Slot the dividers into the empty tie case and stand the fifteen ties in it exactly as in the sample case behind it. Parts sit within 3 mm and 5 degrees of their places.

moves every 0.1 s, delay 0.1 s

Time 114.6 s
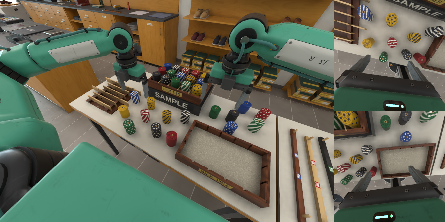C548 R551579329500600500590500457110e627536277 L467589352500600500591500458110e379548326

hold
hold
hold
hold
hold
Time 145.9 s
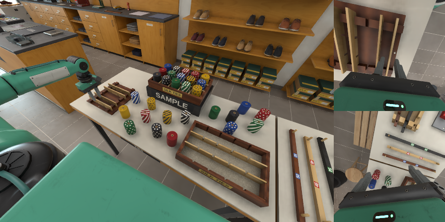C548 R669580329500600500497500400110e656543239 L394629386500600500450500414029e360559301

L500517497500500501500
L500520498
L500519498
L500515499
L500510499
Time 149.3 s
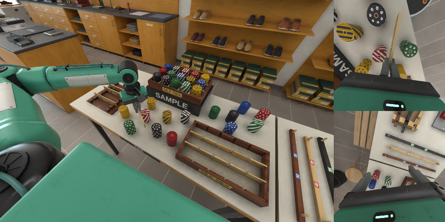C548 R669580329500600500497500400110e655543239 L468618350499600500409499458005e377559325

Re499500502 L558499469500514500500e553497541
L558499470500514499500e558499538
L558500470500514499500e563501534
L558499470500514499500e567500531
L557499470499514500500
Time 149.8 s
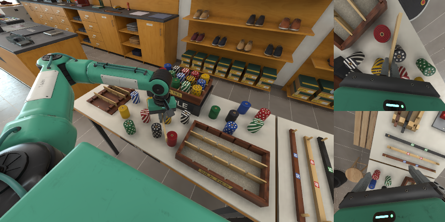C548 R669579329500600500497500400110e655543238 L500618335499600501401499484005e405558347

L557499469499514500500
L557500469500513499500
L557499470500513499500e570501508
L557499470500514499500e571499502
L557499470500514499500e570499497
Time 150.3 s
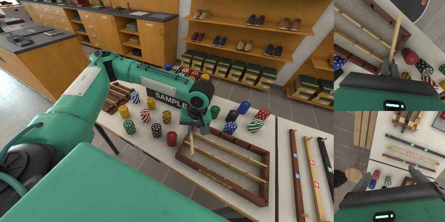C548 R669580329500600500497500400110e655543238 L532618319499600500400499509005e444559357

L557499470500514499500
L557500471500514499500
L556501471500514499500
L556502471500514499500
L555505471500513499500
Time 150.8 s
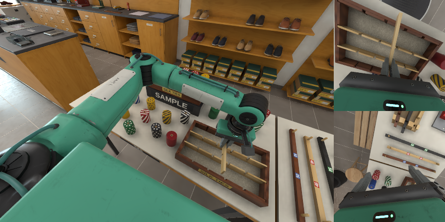C548 R669579329500600500497500400110e655543238 L560618305499600500405499533005e480559352

L551509474500512499500e550505474
L542512479500510499500
L527513487500506499500
L513512494
hold
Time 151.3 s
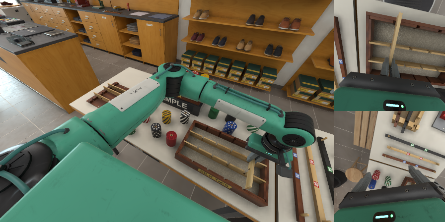C548 R668580329499600500497500400110e654543239 L584624293499600500414499550005e505563340

L499501500
hold
hold
hold
hold
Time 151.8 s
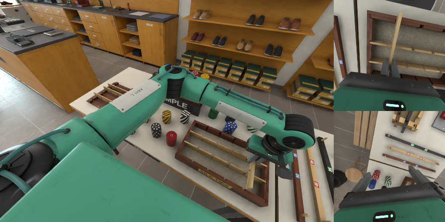C548 R669580329499600500497500400110e654543239 L586626293500600500414500550005e506564339

L497500501
hold
hold
hold
L498502500498500501500
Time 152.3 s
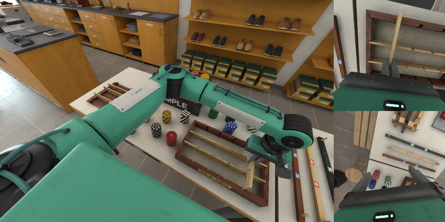C548 R669580329499600500497500400110e655543239 L586626293500600500414500550005e506564339

L498506500496499502500
L499507500497499502500
L499506500
L499505500
L500504501
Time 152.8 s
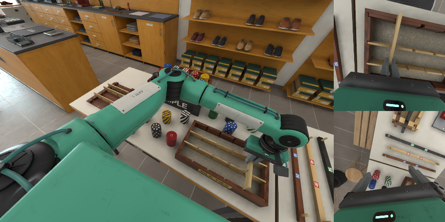C548 R669580329499600500497500400110e654543238 L585629293497600496413499550005e505567339

L500502502
L500501501
L499501501501500499500
L499503501502500498500
L499505500503500498500
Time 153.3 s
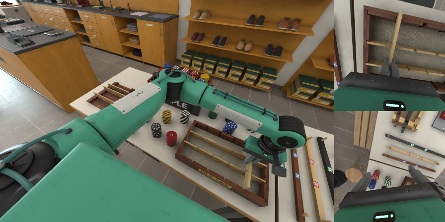C548 R669579329500600500497500400110e655543239 L586631294498600497413500550005e506568339

L499507500503500499500
L499509500
L498511500
L498511500
L499509500500500499500
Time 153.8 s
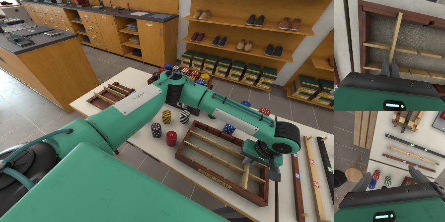C548 R669580329499600500497500400110e654543239 L586635294499600500413499550005e506569339

L499508500
L499507500
hold
hold
hold
L499499500
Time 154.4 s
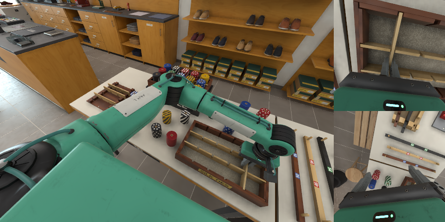C548 R669580329500600500497500400110e655543239 L586639294500600500413500550005e506572338

hold
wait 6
L499499499500500500523
hold
hold
hold
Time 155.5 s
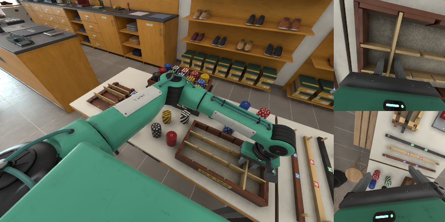C548 R669580329499600500497500400110e654543239 L586639294500600500413500550028e505571338

L498497500
L498490500
L497480500
L490470504500498500500
L479465510500495500500
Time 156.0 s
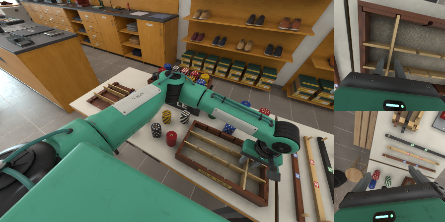C548 R669580329499600500497500400110e654543239 L585633294500600500413500550028e505569339

L463471520500492500500
L450480528500488500500e452489527
L444488531500486500500e444491527
L443493531500486500500
L442496531500487501500
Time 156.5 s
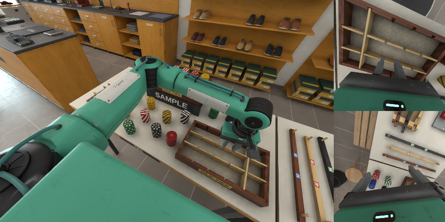C548 R669579329500600500497500400110e655542238 L562621306501600500405500532028e485561350

L442498531500487501500
L442500531500486501500
L442500531500486501500e433497506
L442500532500486500500
L443500532500486500500
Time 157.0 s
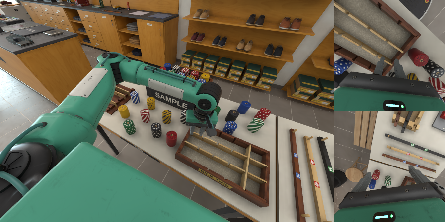C548 R669579329499600500497500400110e655543238 L532620323500600500400500507028e450561357

L442500531500487501500
L443499531500487501500
L443499531500486500500e435498480
L443500531500486500500e438497476
L443500531500487500500e443496473
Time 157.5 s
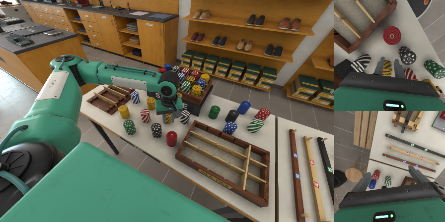C548 R669580329499600500497500400110e655543238 L501621339500600500402500481028e412562350

L443499531500487500500
L444498531500486500500
L444499531500486501500
L444499531500487501500
L444499531501487500500e468497469
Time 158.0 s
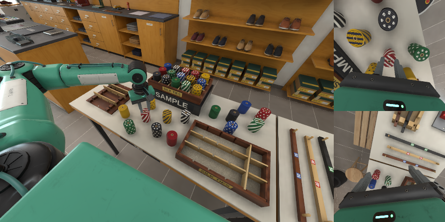C548 R669578329500600500497500400110e655542239 L474620354500600500409500459028e384559332

L444499531501486500500e472496471
L444499531500486501500e478498474
L444499531500486501500e482500477
L444499531501486500500
L444500531501487500500
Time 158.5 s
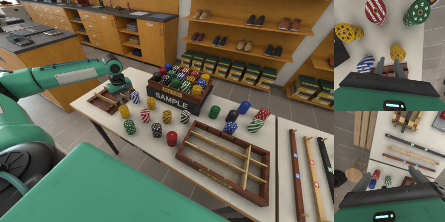C548 R669580329500600500497500400110e655543239 L440621373500600500424500435028e369560316

L444500531500487500500
L444501531500486501500
L445504530501486501500
L449508528501488501500
L456511524501490500500
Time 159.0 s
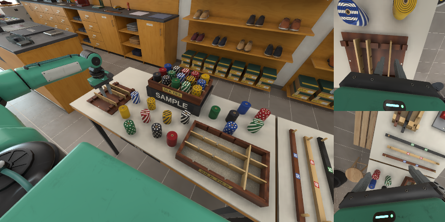C548 R669580329500600500497500400110e655543239 L412622387500600500441500420028e364560309

L470513516501494500500
L485512509
L496507503500499501500
hold
hold
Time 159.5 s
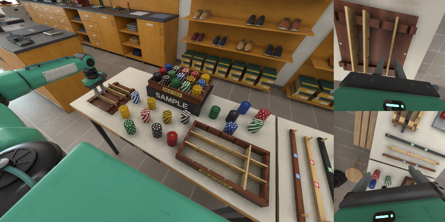C548 R669579329500600500497500400110e656543238 L398628395500600500449500414028e364560309

hold
hold
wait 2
L502498498
hold
hold
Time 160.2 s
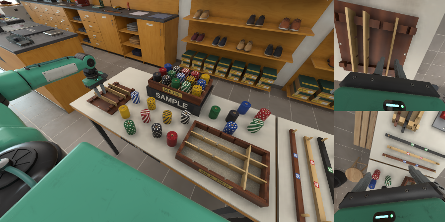C548 R669579329500600500497500400110e655543238 L398628395500600500449500414028e364560309

hold
L501508498
L501516498
L500521498500499500500
L500520498
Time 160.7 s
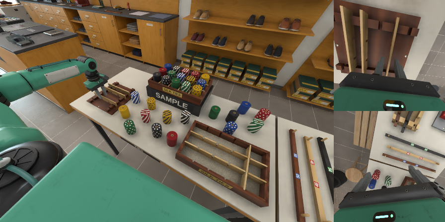C548 R669579329500600500497500400110e655543239 L399633395500600500449500414028e365561310

L500516498
L500511498
L500505499
hold
L501499499
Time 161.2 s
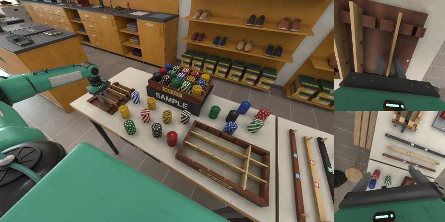C548 R669579329500600500497500400110e655543238 L398640394500600500450500413028e365562311

hold
L501499499500500500472
hold
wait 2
L500497499
L500488498
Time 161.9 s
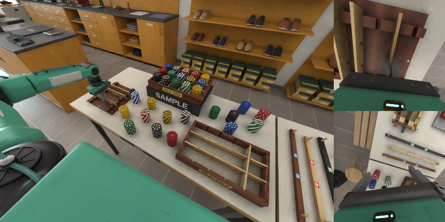C548 R669579329500600500497500400110e655543238 L399640395500600500450499413005e365562311

L501477498500501500500
L508466494500503500500
L518459489500506500500
L533462480500510500500
L546471473500513500500
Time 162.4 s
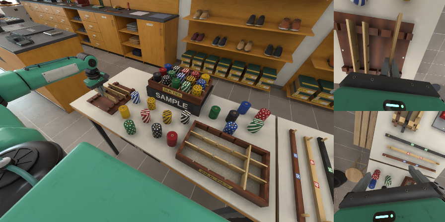C548 R669579329500600500497500400110e656543238 L404625392500600500445500417005e364560309

L553482469500514500500
Re498500503 L555489469500515500500e507497511
L556495468499515500500
L559496466499515500500
L557499466500515500500
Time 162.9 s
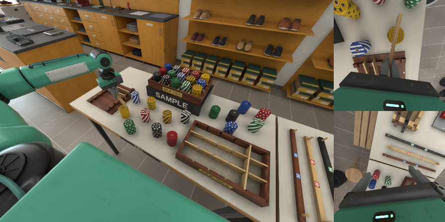C548 R669579329500600500497500400110e655542239 L430618378499600500426500432005e366559311

L556500467500515500500
L556500468499515499500
L556499468499514499500
L556499467500514500500
L556500467500515500500e536499535
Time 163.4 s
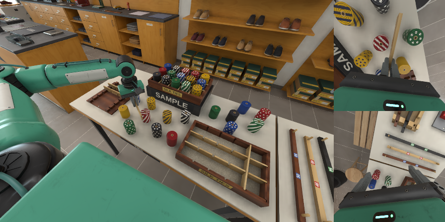C548 R669579329500600500497500400110e655542239 L463617360499600500410499457005e376559324

L556500468500515499500e542498535
L555499468499514499500e547498535
L555499468499514500500
L555499468500515500500
L555500468500515499500
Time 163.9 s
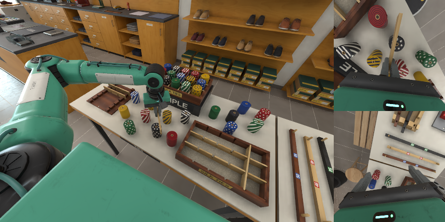C548 R669579329500600500497500400110e655542238 L494618344499600500401499484005e399559343

L555499468500514499500
L555499468500514500500e567500520
L555499468500515500500e569497515
L555499468500515499500
L554499468500514499500
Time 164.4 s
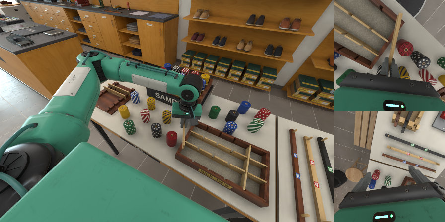C548 R669579329500600500497500400110e655542238 L521618329499600500400499509005e433559356

L554500468500514499500
L554501468500515499500
L554502468500515499500e566501489
L553504469500514499500
L550507471500513499500
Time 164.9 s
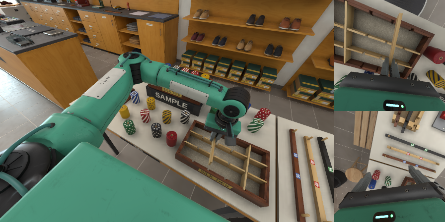C548 R669579329500600500497500400110e655542238 L554619311499600500407499538005e470560355

L544510475500512499500
L530513483500507499500
L515514491500503499500
L504508498
L499502500
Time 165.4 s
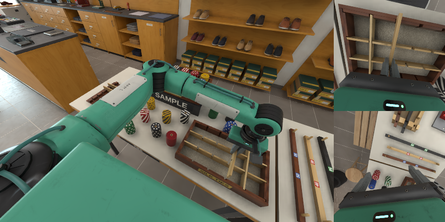C548 R669579329499600500497500400110e654542239 L572625301500600500414500551005e491564347

hold
hold
hold
hold
L498499500
L497499501
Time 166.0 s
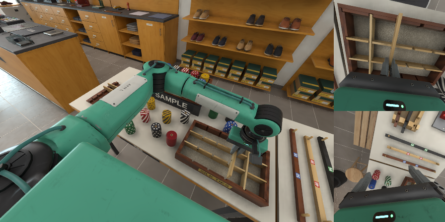C548 R669579329499600500497500400110e654542238 L572625301500600500414500551005e492564347

hold
hold
hold
L498504498497499502500
L497508497495498504500
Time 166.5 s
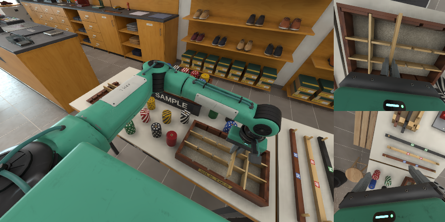C548 R669579329499600500497500400110e654542238 L571625302500600500414500551005e491564347

L497509498496499503500
L499506500
L499505500
L499504501
L500503502
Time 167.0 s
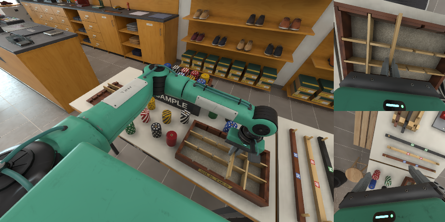C548 R669579329499600500497500400110e654542238 L571629301496600495413499550005e491568347

hold
L499501500501500499500
L499503500503500498500
L499505500
L499506499502500499500e500499500
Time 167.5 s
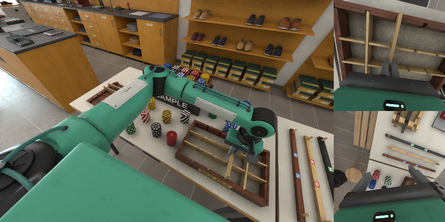C548 R669579329500600500497500400110e655542239 L571631302497600497413499550005e491568347

L498509499
L498510499
L498511499
L499510500
L499508499
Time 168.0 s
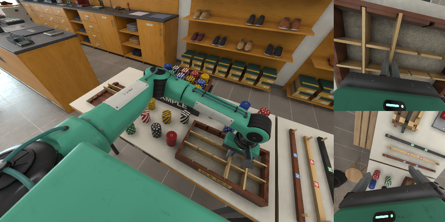C548 R669580329499600500497500400110e654542238 L571636302498600499413499550005e491570347

L499506499
hold
L498503500500500500500
hold
hold
L499499500
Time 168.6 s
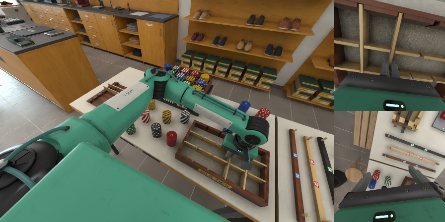C548 R669580329499600500497500400110e655542239 L571639302499600499413499550005e492572347

hold
hold
hold
L499499499500500500523
hold
hold
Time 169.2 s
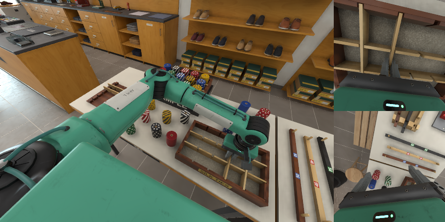C548 R669579329499600500497500400110e655542238 L571639302498600500413499550018e492572346

hold
hold
L498493500
L497484500
L493473503500498500500
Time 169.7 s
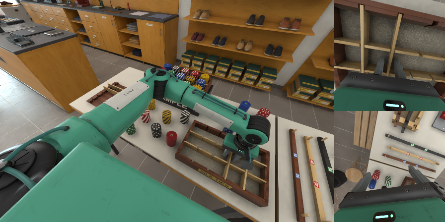C548 R669579329499600500497500400110e654542238 L571638302498600500413499550028e492571346

L486465508500496500500
L471468520500493500500
L457477529500489500500e452487519
L448485535500486500500e441491519
L447490536500485500500e439495515
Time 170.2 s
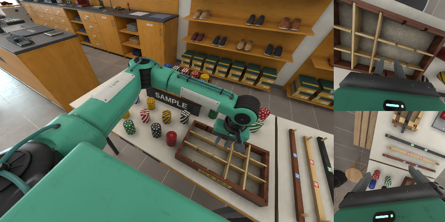C548 R669580329499600500497500400110e654542238 L557623311499600500407499537028e478564352

L447495536500485500500e436496511
L447498536500485500500
L447499536500486500500
L447499536500486500500
L446499536500485501500e437497493
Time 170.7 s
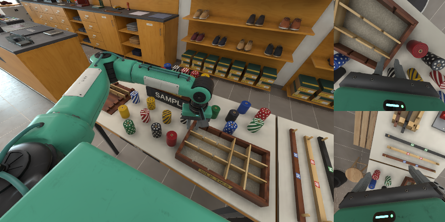C548 R669579329499600500497500400110e655542238 L529620330500600499401500511028e443561357

L447499536500485501500e440497488
L448499536500486500500e444498485
L447499536501486500500
L447500536500486501500
L448498537500485500500
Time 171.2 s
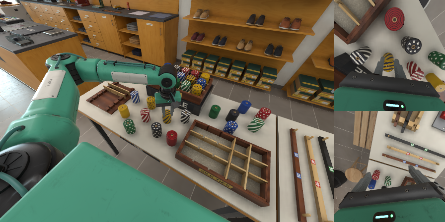C548 R669578329500600500497500400110e655542238 L500620350500600499401500483028e410559349

L447500536501485500500e457499476
L447499536501485500500e461496476
L447499536500486501500
L447500536500486501500
L448499537501485500500
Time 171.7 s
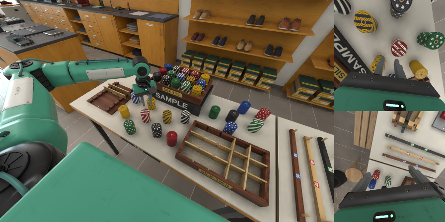C548 R669579329500600500497500400110e655542238 L474621367500600499409499460028e388560336

L447499536501485500500
L448499536501485500500
L448498536501486500500e488497489
L448499536500486501500e492496492
L448500536500485501500
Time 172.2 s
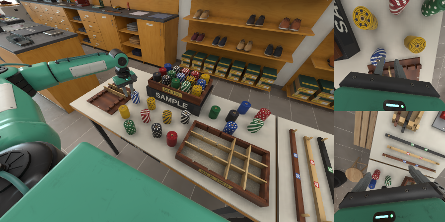C548 R669579329500600500497500400110e655542238 L443621389500600499425500434028e376560325

L448502536501485500500
L449503536501486500500
L452506533501487501500
L456509530501488501500
L469513521501492500500
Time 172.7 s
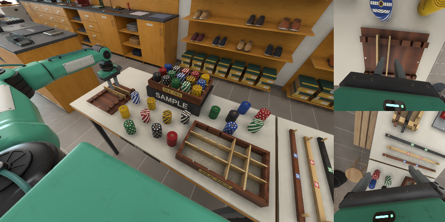C548 R669579329500600500497500400110e655542238 L415623407500600500445500417028e375560323

L483514512501496500500
L494509505
hold
hold
hold
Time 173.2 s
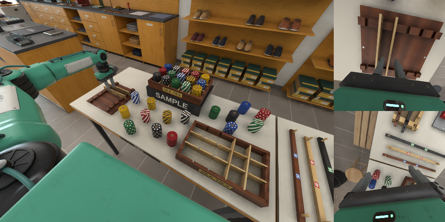C548 R669579329500600500497500400110e655542238 L408628412500600500449500414028e376562325

hold
hold
L502498498
hold
hold
L501500499
